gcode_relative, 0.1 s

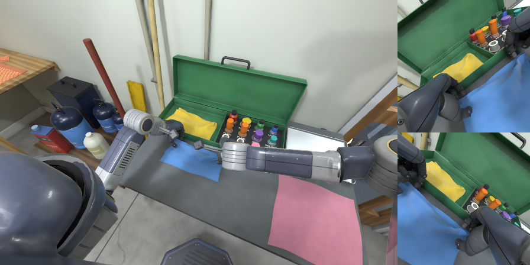R 454 80 26, -1 11 -99, 99 14 0, 16, tips 15 25 124, 15 68 125, 7 43 74, -10 40 66, -22 39 59. L 461 269 27, -2 -12 -99, -99 14 0, 16, tips 15 -25 124, 16 -67 125, 7 -43 74, -10 -40 66, -22 -39 59. Base. Head 22 50. Camera 105 30 588, 59 24 -77, 38 -93 0

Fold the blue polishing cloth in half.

T1 G91 G1 X0.5 Y0.2 Z5.3 A0.2 B0.1 C-0.2 S16.3
T2 G91 G1 X0.6 Y0.0 Z5.2 A0.0 B0.0 C0.0 S16.1
T2 M100 (index) -0.8 -0.6 1.0
